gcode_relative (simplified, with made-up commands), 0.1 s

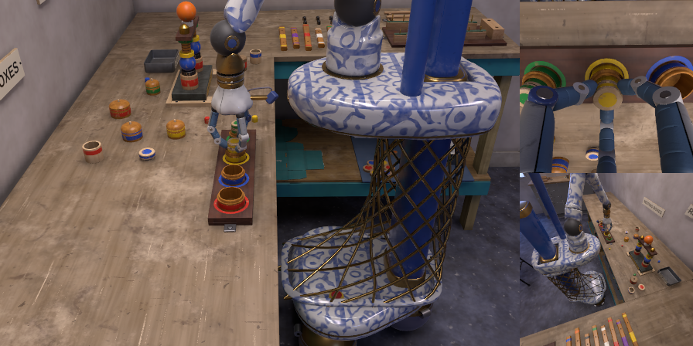R 358 250 901, -1 0 -100, 50 87 0, 26, tips 0 -20 144, 19 12 145, -18 11 145. Base. Camera 261 1313 1517, 3 -83 -55, -100 -2 -2

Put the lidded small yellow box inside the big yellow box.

G91 G1 X0.0 Y0.0 Z0.0 A0.0 B0.0 C0.0 S0.0
M100 (thumb) 0.0 -28.6 19.9
M100 (index) 33.9 21.5 34.6
M100 (middle) -34.1 19.7 34.3
